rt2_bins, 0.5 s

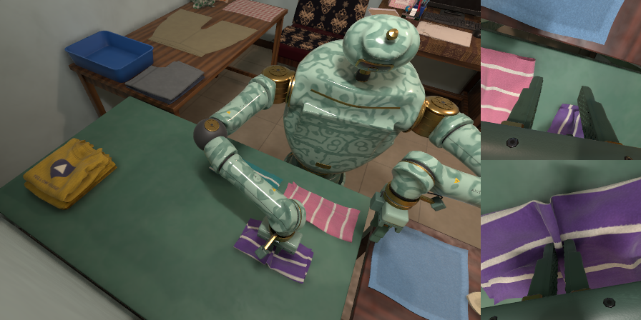R 557 -112 774, 1 0 -100, -19 -98 0, 9. L 483 125 911, 18 0 -98, 98 -12 18, 41. Base. Camera 879 -147 1541, -62 -17 -77, -30 95 3

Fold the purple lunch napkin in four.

0 129 128 144 128 128 128 244 128 128 128 128 128 128 160 128 128 128
